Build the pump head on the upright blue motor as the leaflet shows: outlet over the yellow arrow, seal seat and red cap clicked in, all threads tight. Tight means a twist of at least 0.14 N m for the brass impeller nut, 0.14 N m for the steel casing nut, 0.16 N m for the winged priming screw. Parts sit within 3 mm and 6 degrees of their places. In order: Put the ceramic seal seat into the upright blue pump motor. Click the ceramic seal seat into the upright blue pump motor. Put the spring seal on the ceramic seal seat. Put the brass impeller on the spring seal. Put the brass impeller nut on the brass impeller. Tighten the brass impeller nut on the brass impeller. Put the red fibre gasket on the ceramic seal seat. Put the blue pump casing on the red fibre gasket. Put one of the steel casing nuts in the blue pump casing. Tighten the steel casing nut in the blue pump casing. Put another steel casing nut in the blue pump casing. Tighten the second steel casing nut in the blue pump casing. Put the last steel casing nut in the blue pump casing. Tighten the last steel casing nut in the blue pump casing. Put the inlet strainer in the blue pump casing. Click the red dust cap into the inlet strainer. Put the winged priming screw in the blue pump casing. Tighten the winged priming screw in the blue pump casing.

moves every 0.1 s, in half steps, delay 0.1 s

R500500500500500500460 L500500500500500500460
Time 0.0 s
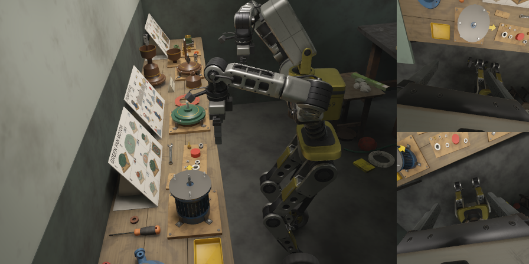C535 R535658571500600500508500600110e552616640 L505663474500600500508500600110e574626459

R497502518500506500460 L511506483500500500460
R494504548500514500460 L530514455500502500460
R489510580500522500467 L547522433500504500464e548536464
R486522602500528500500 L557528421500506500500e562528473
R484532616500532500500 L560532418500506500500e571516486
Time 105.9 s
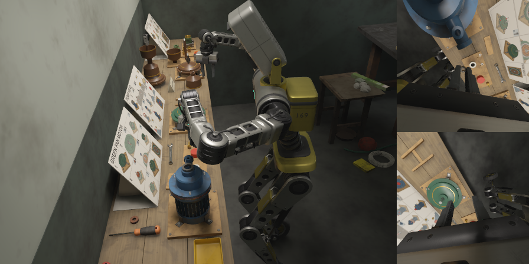C535 R498702662500600500597500474043e563672683 L481708519500600500422500563012e499660452

L535450391501488498500
L529494402500490500500
L524538421498492499500
L514558454499492498500
L506556481
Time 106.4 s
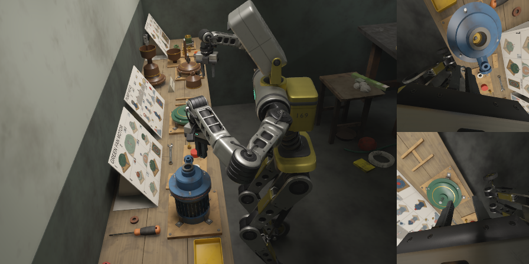C535 R498702662500600500597500474043e563672683 L489706495500600500417500555012e521664433

L502536494
hold
L500500500500498500500
hold
hold
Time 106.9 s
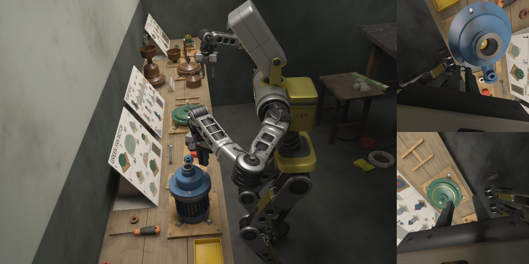C535 R498702662500600500597500474043e563672683 L490712493501600500415501553012e524667431

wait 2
L500524500
L500548500
L502546501
L502528501499500502500
L500514500
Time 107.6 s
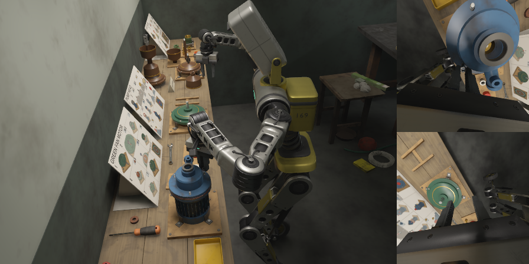C535 R498702662500600500597500474043e563672683 L490719493501600500415501553012e524669430

L500510500
L500508500
L500508500
L500508500
L500506500
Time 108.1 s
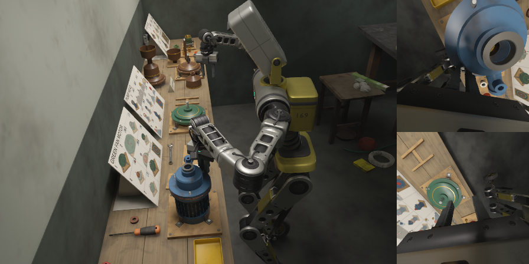C535 R498702662500600500597500474043e563672683 L490722493500600500415500553012e524670430

hold
hold
L500502500500516500500
L500502500500532500500e502494499
L500502500500546500500
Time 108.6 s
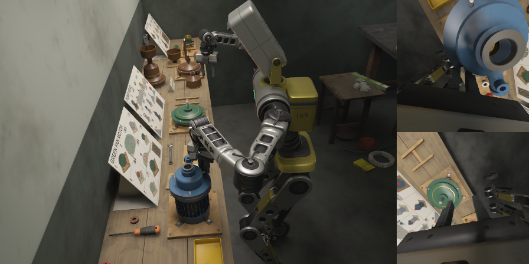C535 R498702662500600500597500474043e563672683 L490722493500600500420500560012e524671430

L500502500500554500500
L500502500500556500500
L500502500500556500500
L500502500500554500500
L500502500500550500500
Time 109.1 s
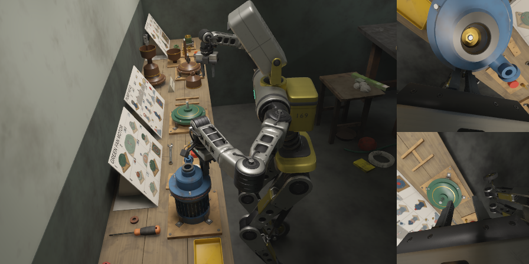C535 R498702662500600500597500474043e563672683 L490722493500600499457501590012e525670430

L500502500500544500500
L500500500500538500500
L500500500500524500500
L500500500500508500512
hold
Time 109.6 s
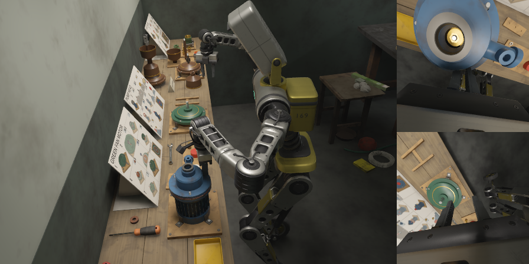C535 R498702662500600500597500474043e563672683 L490722493500600499487501599012e525671430

hold
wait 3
L518502503
L536504506500496500500
L529504515500476500500
L509504526500454500476e478492510
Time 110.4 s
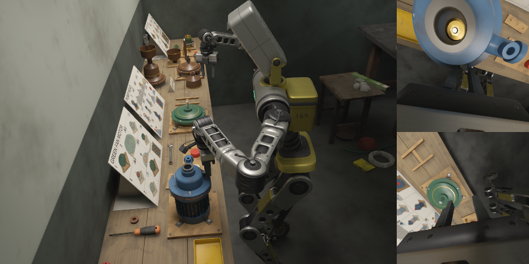C535 R498702662500600500597500474043e563672683 L494723493500600499485501599024e526671429

L489502530500448500500e463488520
L477500529500456500500e463488518
L470500516502468501500e471498519
L470500503502480501500e487498509
L483500489e505502497
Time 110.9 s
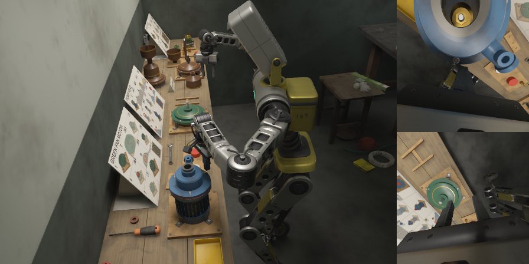C535 R498702662500600500597500474043e563672683 L491723500500600499449500586000e519669433

L498500479500498500500e520504487
L508500481
L513500491
L523500480
L527500464
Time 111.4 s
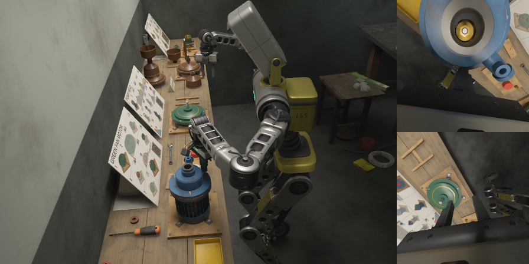C535 R498702663500600500597500474043e563672683 L489723497500600500446499584000e521670432

L514500460
L500500473
L503500482
L512498489
L509498517
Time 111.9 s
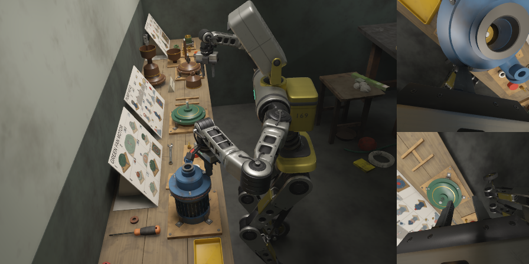C535 R498702662500600500597500474043e563672683 L494723491500600500446500584000e530671428

L495500544
L471502550
L456500535
L471500506
L494500486
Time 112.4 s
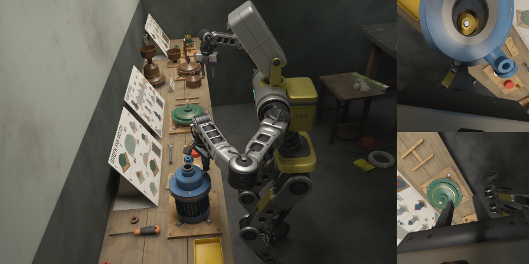C535 R498702662500600500597500474043e563672683 L490723499500600500446500584000e519670433

L509500484
L514500489
L523500480
L527500464
L514500460
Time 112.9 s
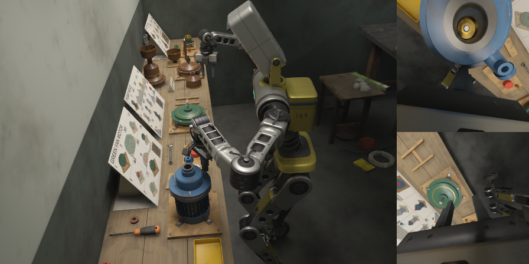C535 R498703663500600500597500474043e563672683 L491723497500600501446499584000e523670431

L498500472
L503500484
L511500491
L509500517
L496498543
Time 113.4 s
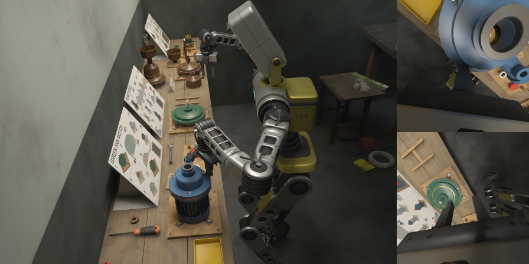C535 R498702662500600500597500474043e563672683 L495723490500600500446500584000e530672428

L471500548e436486531
L456500535e445486530
L471500508
L494500486
L509500484
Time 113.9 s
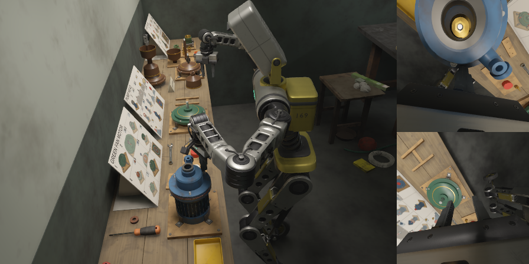C535 R498702662500600500597500474043e563672683 L489723499500600500446501584000e519669433

L514500489
L523500480
L527500466
L517500465
L503500482
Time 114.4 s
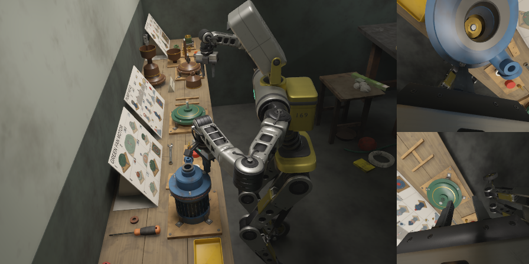C535 R498702663500600500597500474043e563672683 L493723495500600501446499584000e525670430

hold
hold
L494500492
L494500486
L503500484
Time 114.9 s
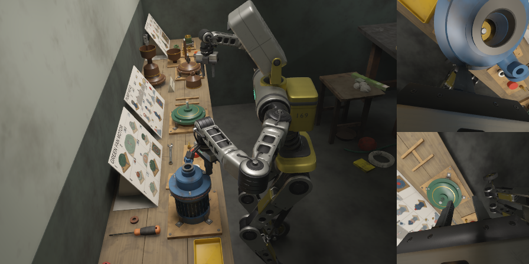C535 R498702662500600500597500474043e563672683 L494723492501600500446500584000e527671429

L510500488
L509500517
L497500545
L473500548
L456500535
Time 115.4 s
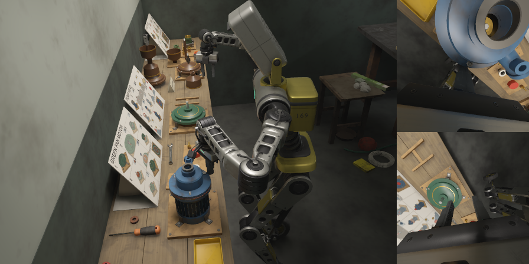C535 R498702662500600500597500474043e563672683 L495723495500600500446500584000e525670430

L469500507
L492500485
L509500484
L516500490
L523500480
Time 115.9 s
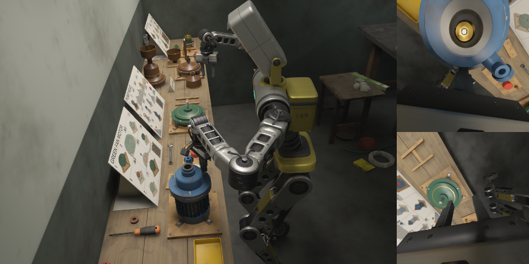C535 R498702662500600500597500474043e563672683 L489723497500600500446500584000e521670432

L527500464
L514500460
L498500470
L503500482
L512500489
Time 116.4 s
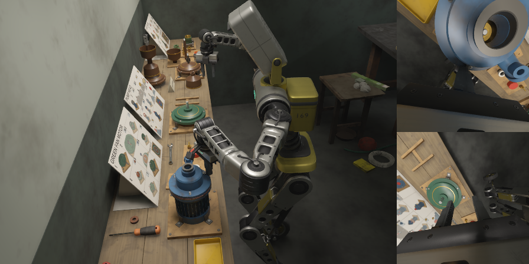C535 R498702662500600500597500474043e563672683 L494723492501600500446500584000e528671428

L509500517
L495500544e449488522
L471500548e436484531
L456500535
L471500508
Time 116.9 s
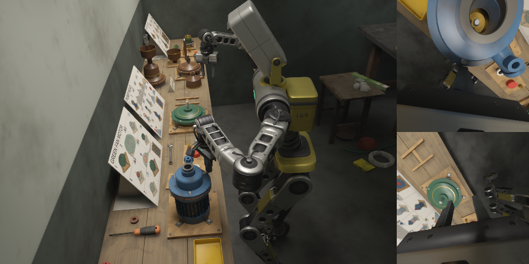C535 R498702662500600500597500474043e563672683 L492723497500600500446500584000e522670431

L494500486
L509500484
L516500490
L523500480
L525500464
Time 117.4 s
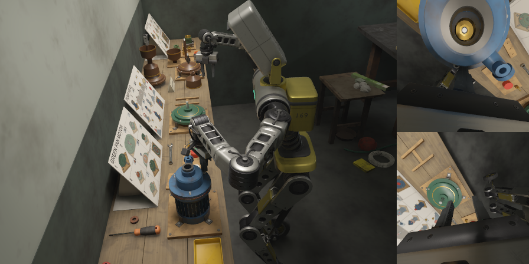C535 R498702663500600500597500474043e563672683 L490723497500600501446499584000e521670432

L511500462
L500500473
L502500480
L510500488
L509498517
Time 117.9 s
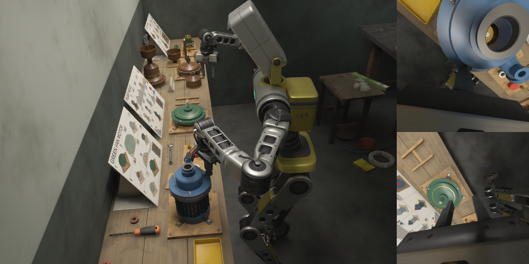C535 R498702662500600500597500474043e563672683 L494723491500600500446500584000e529671428

L497498545
L472500550
L456502535
L469500507
L492500485
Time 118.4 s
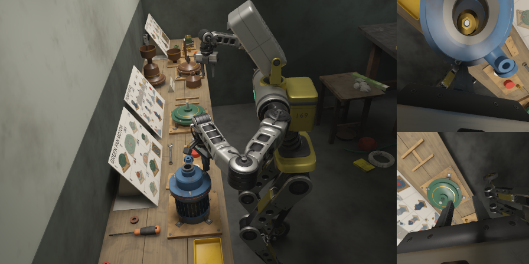C535 R498702662500600500597500474043e563672683 L490723499500600500446501584000e519670433

L510500482
L516500490
hold
L511500493
hold
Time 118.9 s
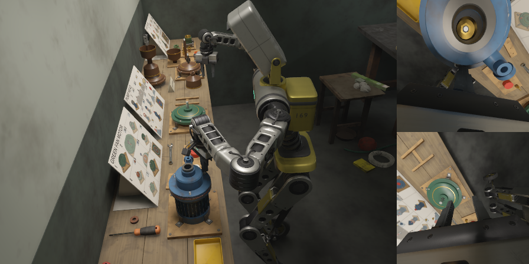C535 R498702663500600500597500474043e563672683 L490723497500600501446499584000e522670431

hold
hold
L508500479
L517500472
L517500486
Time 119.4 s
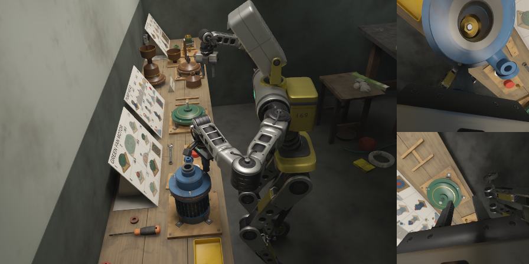C535 R498702663500600500597500474043e563672683 L492723496500600501446500584000e523671431

L507500512
L483500530e461488520
L462500530e453488526
L471500506e480494513
L494500486
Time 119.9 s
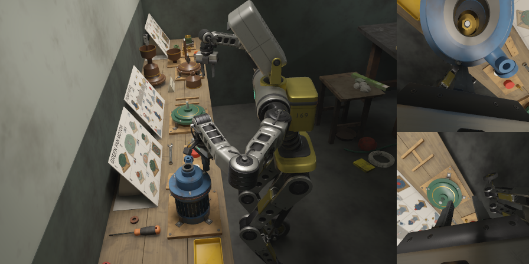C535 R498702662500600500597500474043e563672683 L490723499500600500446500584000e519669433

L510498482
L513500491
L514500494
hold
hold
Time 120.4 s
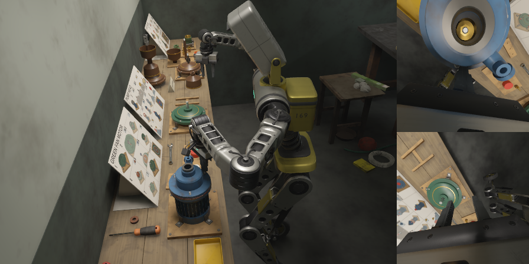C535 R498702663500600500597500474043e563672683 L490723497499600501446499584000e522670431

hold
L513500504
L520500510497500497524
L523500501
L520500489
